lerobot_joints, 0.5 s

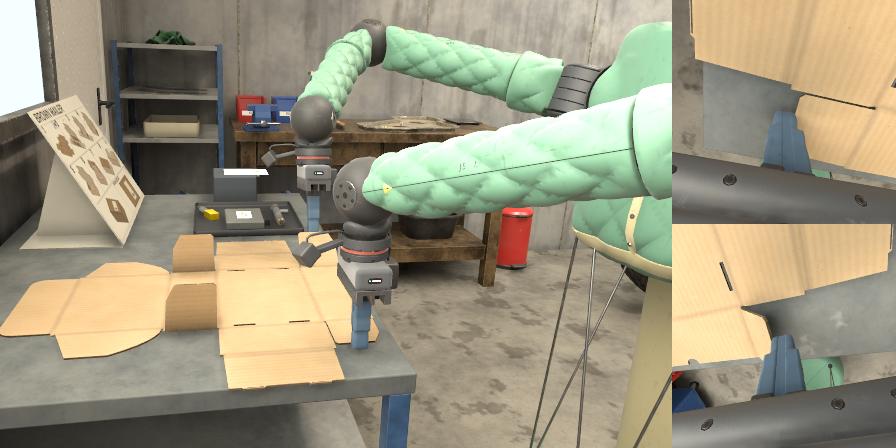R joints 109 48 -118 114 99 -64 66, 715 -195 923, 2 16 -99, -10 -98 -16, 0. L joints 100 42 -113 106 92 -73 57, 753 173 872, 0 1 -100, -10 -99 -1, 0. Torso joints 627. Base. Camera 1026 853 1248, -31 -91 -28, -95 31 4
{"right_j1.pos": 108.8, "right_j2.pos": 48.5, "right_j3.pos": -118.4, "right_j4.pos": 113.5, "right_j5.pos": 99.4, "right_j6.pos": -63.6, "right_j7.pos": 65.6, "right_grip.pos": 0, "left_j1.pos": 99.6, "left_j2.pos": 41.9, "left_j3.pos": -112.5, "left_j4.pos": 106.4, "left_j5.pos": 91.6, "left_j6.pos": -73.0, "left_j7.pos": 57.0, "left_grip.pos": 0, "t1.pos": 626.9, "forward.pos": 0.0, "left.pos": 0.0, "turn_left.pos": 0.0}

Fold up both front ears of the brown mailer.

{"right_j1.pos": 106.9, "right_j2.pos": 39.6, "right_j3.pos": -117.6, "right_j4.pos": 111.2, "right_j5.pos": 99.0, "right_j6.pos": -60.5, "right_j7.pos": 72.1, "right_grip.pos": 0, "left_j1.pos": 99.4, "left_j2.pos": 41.8, "left_j3.pos": -112.4, "left_j4.pos": 106.5, "left_j5.pos": 91.8, "left_j6.pos": -72.5, "left_j7.pos": 57.0, "left_grip.pos": 0, "t1.pos": 627.0, "forward.pos": -0.1, "left.pos": 0.0, "turn_left.pos": -0.1}
